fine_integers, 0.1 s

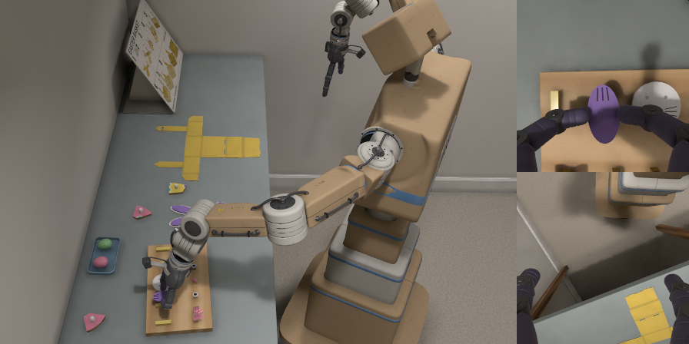R 288 -192 266, 0 0 -100, 0 100 0, 126, tips 0 -74 146, 0 74 147. L 417 659 54, 29 19 -94, 55 -83 0, 25, tips 0 22 131, 0 -20 131. Base. Camera -147 1374 1327, 29 -67 -68, -90 -43 4
28784,-19213,26572,-10,-31391,6,12610,0,-7438,14612,0,7363,14674,41738,65910,5371,-28694,-8681,-5163,2540,0,2192,13052,0,-2008,13067,0,0,0

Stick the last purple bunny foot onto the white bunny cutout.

28786,-19231,26566,-11,-31392,0,12610,0,-7437,14613,0,7361,14675,41770,62144,7670,-28227,-9765,-5062,1060,0,1608,12797,0,-1112,12668,1,1,2
